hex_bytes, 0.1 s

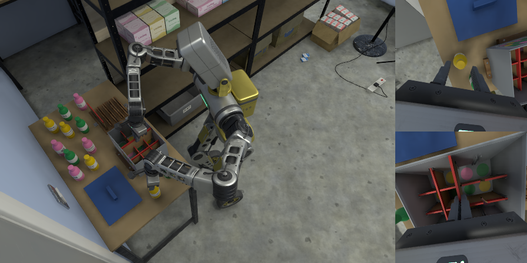R -319 1167 683, -16 98 -13, -66 0 75, 3. L -223 1136 446, -20 98 -4, -20 0 98, 48. Base. Camera 1295, -1 85 53, 100 2 0

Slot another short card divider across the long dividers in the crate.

7DF7FF89A800800800FFF8008008008008008008FC800800800
